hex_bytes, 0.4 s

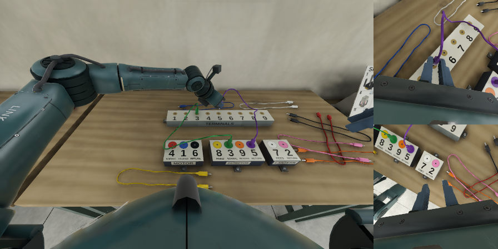R 415 215 216, -24 93 26, 74 0 67, 30. L 143 328 448, 59 72 37, 51 2 -86, 14. Base. Head 0 46. Camera 429, 0 72 70, 100 0 0

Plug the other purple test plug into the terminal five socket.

800800800800800800BB479080A898800800800FFF800800800800800
